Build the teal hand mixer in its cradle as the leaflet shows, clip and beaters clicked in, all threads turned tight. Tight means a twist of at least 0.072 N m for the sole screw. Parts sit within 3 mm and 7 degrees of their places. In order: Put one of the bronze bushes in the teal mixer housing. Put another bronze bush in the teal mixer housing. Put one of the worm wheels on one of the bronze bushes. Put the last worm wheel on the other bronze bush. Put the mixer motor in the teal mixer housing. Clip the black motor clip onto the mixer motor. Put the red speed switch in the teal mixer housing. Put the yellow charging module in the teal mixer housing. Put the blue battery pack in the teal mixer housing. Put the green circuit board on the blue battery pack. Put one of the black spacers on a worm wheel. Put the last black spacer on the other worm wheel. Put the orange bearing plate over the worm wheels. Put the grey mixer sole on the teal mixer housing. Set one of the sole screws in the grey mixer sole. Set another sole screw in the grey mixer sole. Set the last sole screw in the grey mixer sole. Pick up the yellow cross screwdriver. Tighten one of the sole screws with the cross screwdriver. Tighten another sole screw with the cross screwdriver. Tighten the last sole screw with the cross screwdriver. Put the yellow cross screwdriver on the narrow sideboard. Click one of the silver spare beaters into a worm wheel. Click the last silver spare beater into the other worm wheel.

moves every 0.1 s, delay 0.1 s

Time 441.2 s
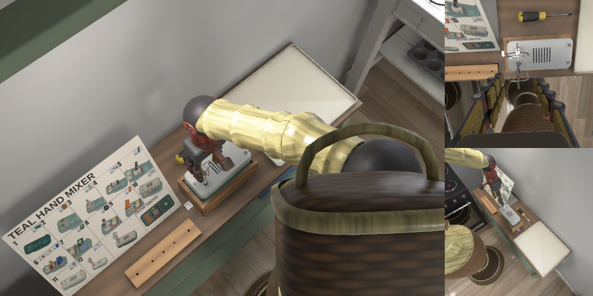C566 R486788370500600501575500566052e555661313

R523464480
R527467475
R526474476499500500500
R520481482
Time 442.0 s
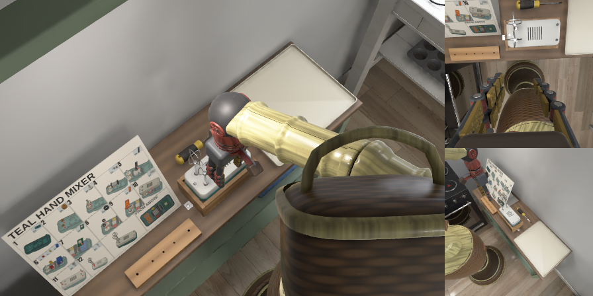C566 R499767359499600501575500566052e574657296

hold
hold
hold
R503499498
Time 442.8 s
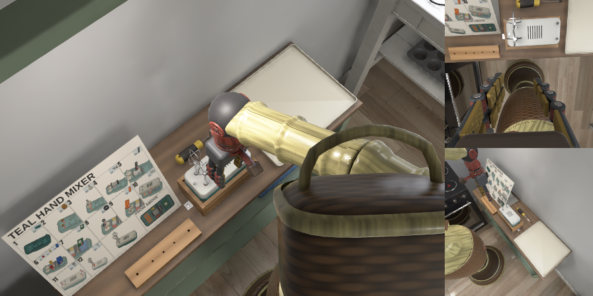C566 R499767358499600500575500566052e575657296

hold
hold
hold
hold
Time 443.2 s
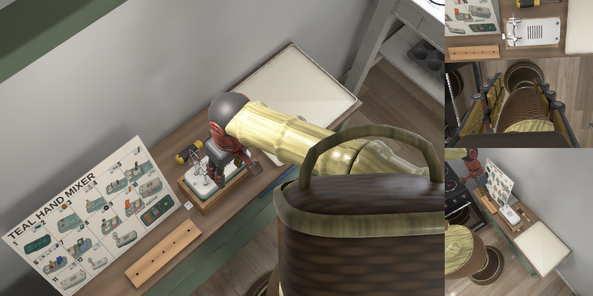C566 R499767358499600500575500566052e575657296

hold
hold
hold
hold
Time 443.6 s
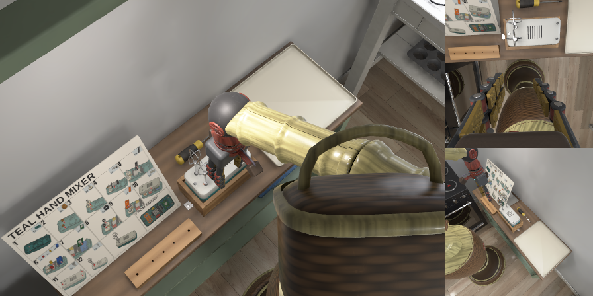C566 R499767358499600500575500566052e575657296

done
